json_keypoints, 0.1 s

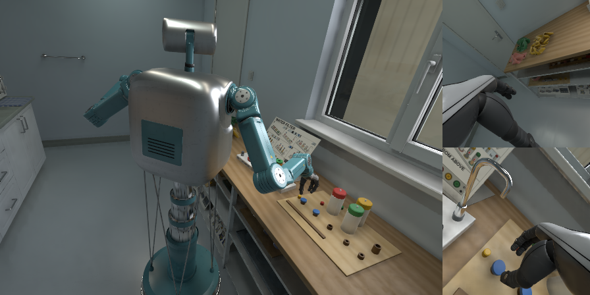R 254 -557 87, -1 0 -100, 72 -69 -1, 43, tips 15 18 125, 24 76 125, 7 76 126. L 329 482 281, 0 0 -100, -100 0 0, 96, tips 15 12 123, 21 -106 124, 4 -106 125. Base. Camera -800 -471 741, 85 31 -43, 38 -92 8
{"right": {"points": [254.5, -557.4, 206.7, 231.0, -535.0, 87.0, 276.7, -578.9, 86.5], "thumb": [14.9, 17.7, 124.8], "index": [23.7, 76.0, 125.2], "middle": [6.7, 76.3, 125.7]}, "left": {"points": [328.9, 482.1, 401.3, 270.9, 482.1, 281.3, 386.9, 482.1, 281.3], "thumb": [15.1, 12.0, 123.1], "index": [21.2, -105.6, 124.2], "middle": [4.1, -106.2, 125.3]}, "base": [0.0, 0.0, 0.000]}

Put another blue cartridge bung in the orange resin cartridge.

{"right": {"points": [253.9, -557.3, 182.8, 230.8, -535.3, 62.9, 276.1, -579.0, 62.8], "thumb": [15.0, 17.8, 124.8], "index": [23.7, 75.5, 125.2], "middle": [6.7, 76.4, 125.7]}, "left": {"points": [329.0, 482.3, 401.5, 271.0, 482.3, 281.5, 387.0, 482.3, 281.4]}, "base": [-0.1, -0.1, 0.000]}
